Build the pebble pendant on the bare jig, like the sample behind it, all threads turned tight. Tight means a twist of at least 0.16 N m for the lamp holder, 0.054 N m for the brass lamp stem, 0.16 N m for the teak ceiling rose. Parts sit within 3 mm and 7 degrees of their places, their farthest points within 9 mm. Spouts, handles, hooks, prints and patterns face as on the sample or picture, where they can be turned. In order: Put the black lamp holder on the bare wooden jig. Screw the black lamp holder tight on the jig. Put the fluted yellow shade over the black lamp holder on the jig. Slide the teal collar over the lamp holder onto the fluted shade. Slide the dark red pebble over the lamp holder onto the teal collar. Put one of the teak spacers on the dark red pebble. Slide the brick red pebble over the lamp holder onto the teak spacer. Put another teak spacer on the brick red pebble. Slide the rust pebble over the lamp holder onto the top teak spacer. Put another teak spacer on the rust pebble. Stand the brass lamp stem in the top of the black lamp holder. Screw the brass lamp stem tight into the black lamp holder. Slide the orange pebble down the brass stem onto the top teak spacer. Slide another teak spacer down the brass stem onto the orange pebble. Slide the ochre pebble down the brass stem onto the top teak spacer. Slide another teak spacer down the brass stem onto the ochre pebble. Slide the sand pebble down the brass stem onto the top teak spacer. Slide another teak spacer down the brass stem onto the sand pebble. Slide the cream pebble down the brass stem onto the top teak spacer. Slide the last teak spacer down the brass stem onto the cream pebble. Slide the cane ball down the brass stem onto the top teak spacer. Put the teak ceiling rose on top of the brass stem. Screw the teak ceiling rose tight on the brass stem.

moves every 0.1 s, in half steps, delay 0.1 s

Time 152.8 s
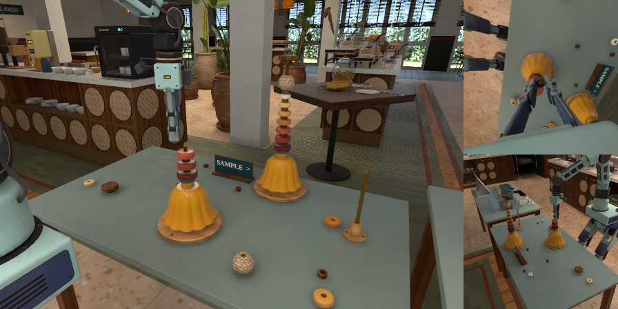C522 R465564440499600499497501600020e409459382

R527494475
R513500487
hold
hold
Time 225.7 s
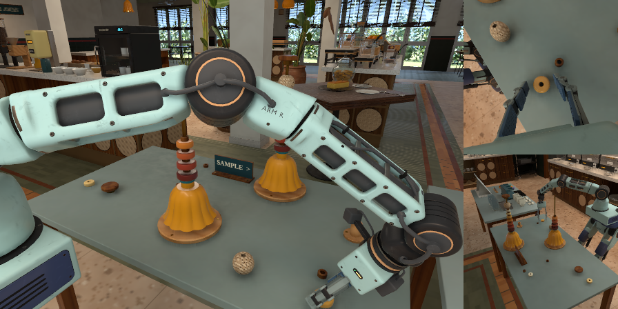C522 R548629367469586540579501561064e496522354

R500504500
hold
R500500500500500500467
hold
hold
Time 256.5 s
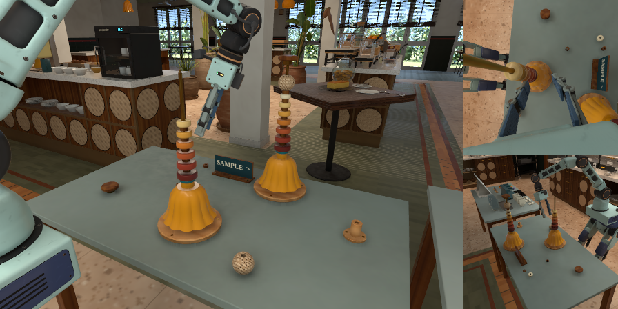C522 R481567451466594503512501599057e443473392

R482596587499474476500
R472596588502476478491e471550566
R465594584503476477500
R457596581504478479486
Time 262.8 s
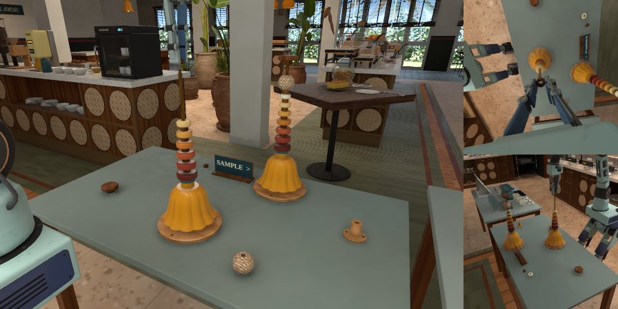C522 R469516437499600500539501592020e417452367

hold
hold
hold
R500508500
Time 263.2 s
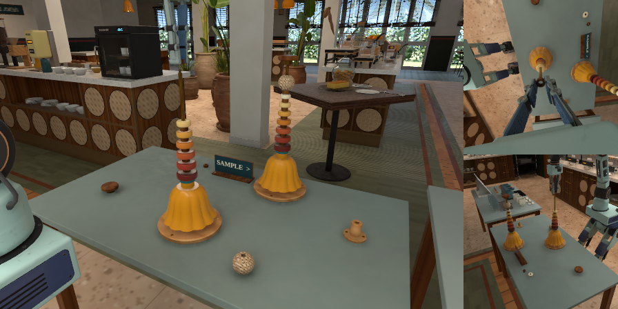C522 R469516437500600499539501592020e417453367

R500516500
R500518500
R500516500
R500514500
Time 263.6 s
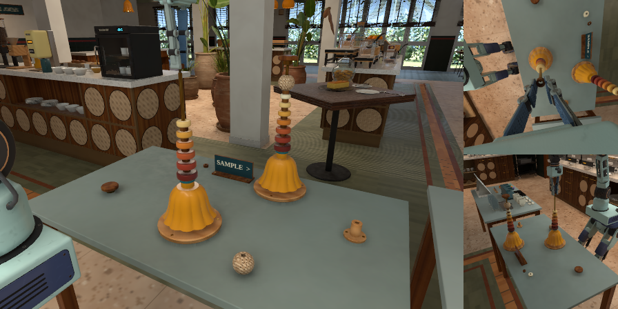C522 R469520437499600499539501592020e416452367

R500514500
R500518500
R500526500
R500546500
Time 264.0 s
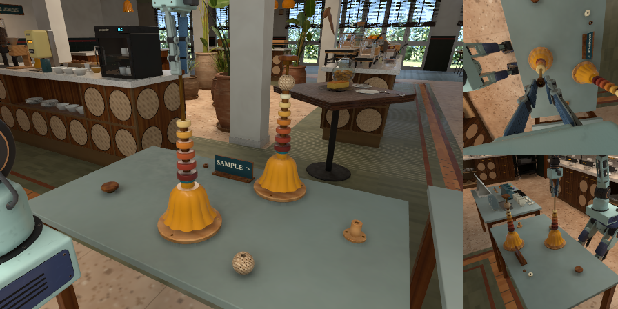C522 R469523437499600499539501592020e416452367

R500568500
R500584500
R500588500
R500578500
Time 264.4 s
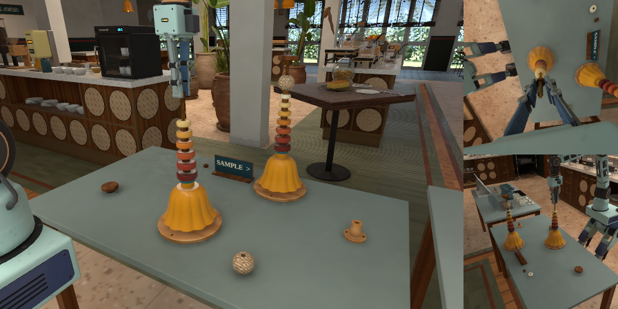C522 R469541437499600499539501592020e417453369

R500564500e496506517
R500540500
R500524500
R500510500
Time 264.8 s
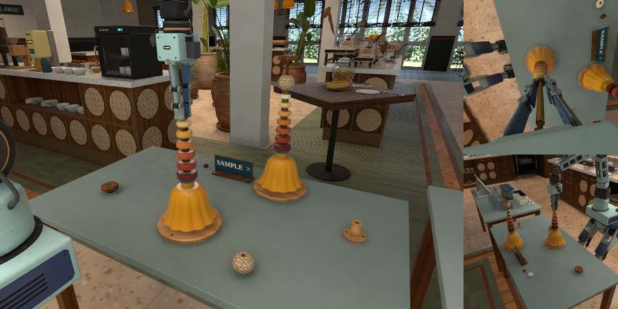C522 R469551437500600499539501592020e417454371

hold
R500502500
hold
R500502500500500500510
R500502500500500500508
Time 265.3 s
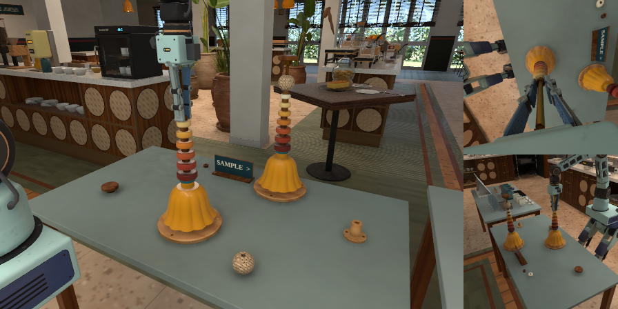C522 R469551437500600499539501592021e417454371

hold
hold
R498498500500500500513
R489490505
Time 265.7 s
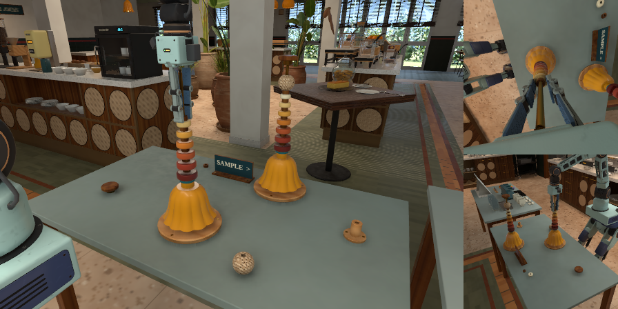C522 R469551437500600499539501592030e416454371

R474482517
R454478537500502500500
R442482559500506502500
R443500585503516508500
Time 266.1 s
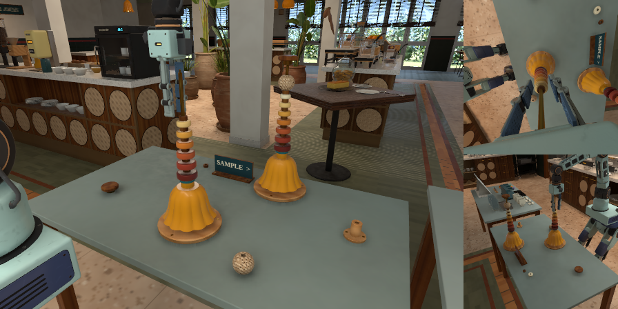C522 R462547442500600500540501592041e415454371

R453526602506528513500
R470548606510534515500
R480560607512536517500
R490568604514538517500
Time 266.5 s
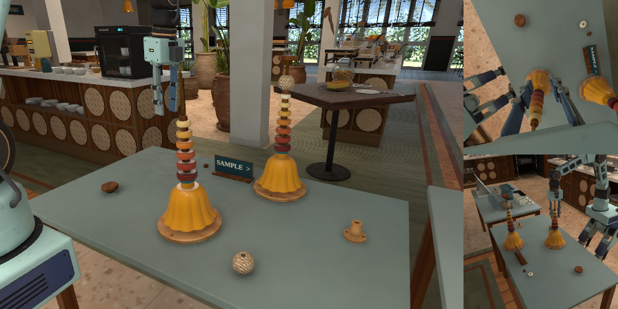C522 R452556466490599506561502580041e416463389

R499574601516538514503e514548567
R503576598517538512500
R505580598517538512508
R509582594517538510500
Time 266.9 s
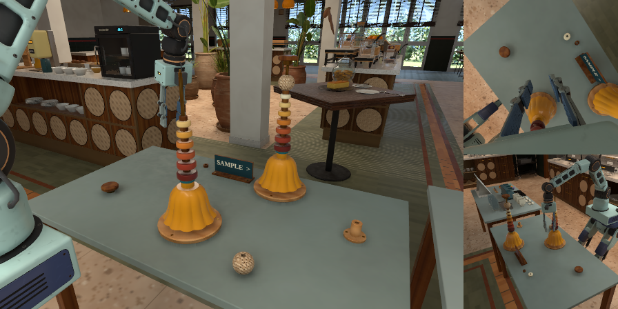C522 R452572488483597519580502560050e420474404

R511582593519538510506
R511584593519538508500
R514586591519536506500
R514588591521536504500e507568545
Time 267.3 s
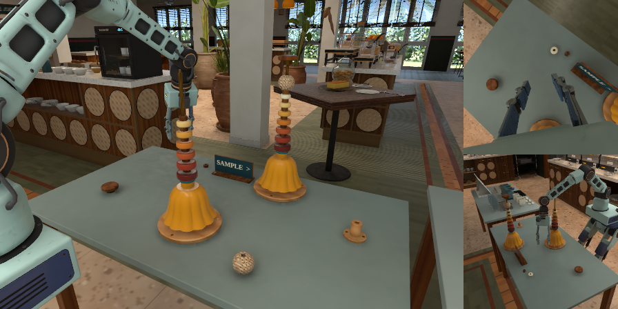C522 R453590507485593535593502536056e424488414

R515588593521536504500e503576546
R512586591518534502500
R512586589518532502500
R509578583516526500500
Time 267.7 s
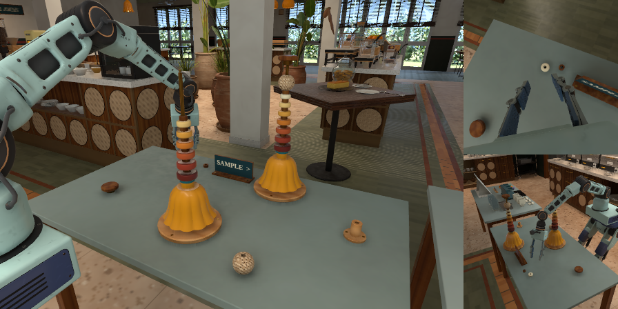C522 R456609527493587548599501512056e424506424

R508564572512520501500
R504542550508510499500
R503524530
R504510516
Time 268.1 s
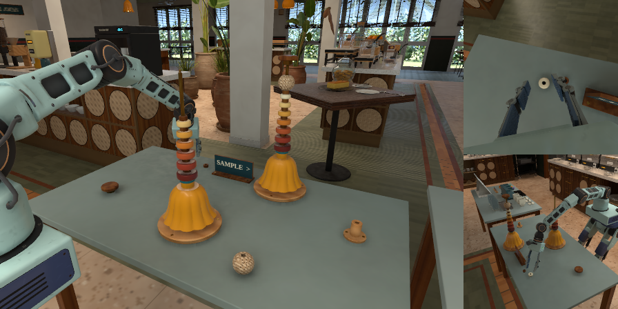C522 R456619538497585553600501504056e425522429

hold
hold
hold
hold
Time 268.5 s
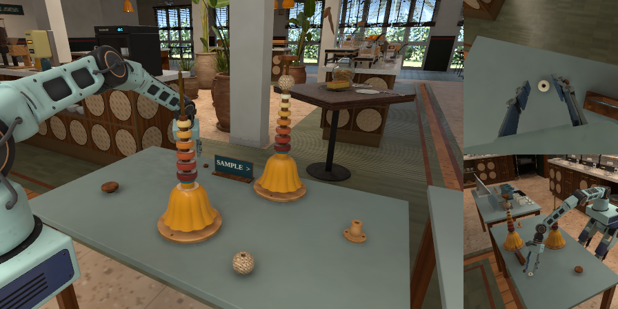C522 R456620539498584554600501504056e425523429

R502512500
R502524500
R502538500
R500542500
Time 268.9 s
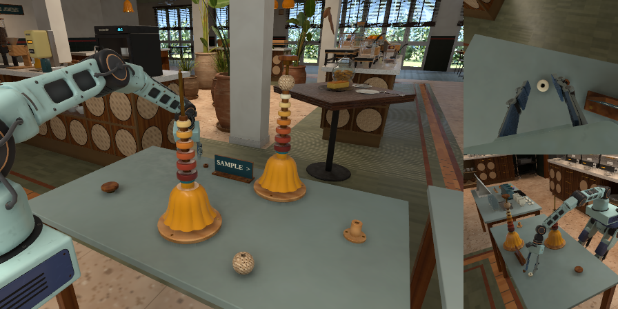C522 R457625539498584554600501504056e426527429

R500536500
R500524500
hold
R500502500
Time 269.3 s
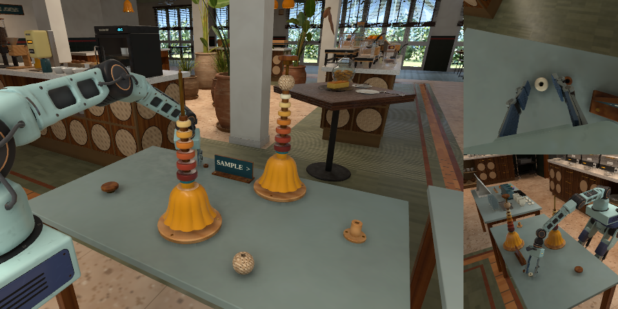C522 R457630539498584554600501504056e427531429

hold
R500500500500502500467
hold
R500500500500500500500
hold
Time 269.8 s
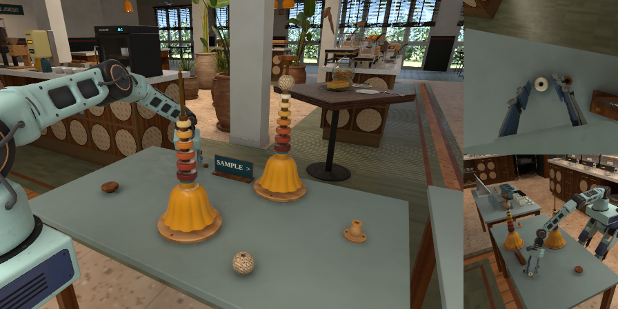C522 R457630539498584554600500503044e426531429

hold
hold
hold
hold
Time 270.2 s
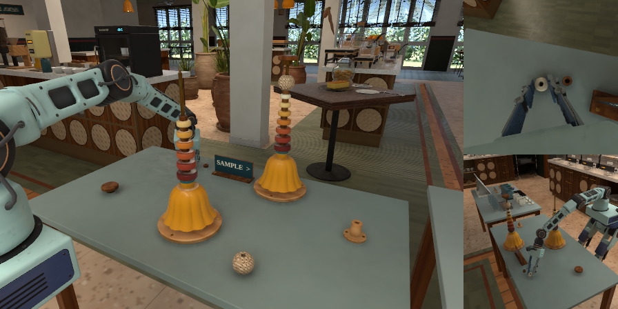C522 R457630539498584554600501503032e427531429

hold
hold
R496484500
R494464499
R491428493
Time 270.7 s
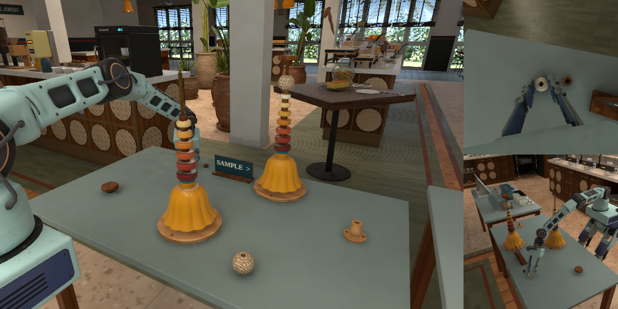C522 R456627539498584554600501503032e426527429

R490400485500498500500e474412487
R489380475500494500500
R492378465498488500500
R497376456498482500500
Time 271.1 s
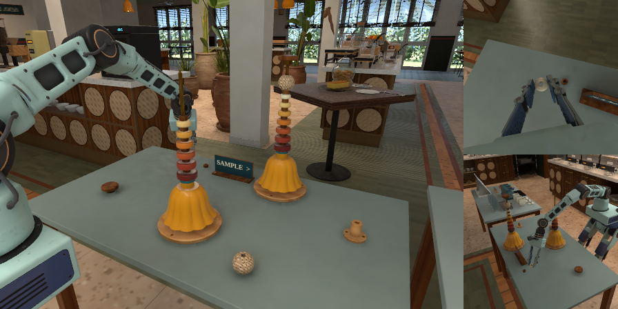C522 R454603534496584554600500508032e422506424

R502380449498478500500
R506384443498476500500
R509386439498476500500
R510390432498472502500e514432446
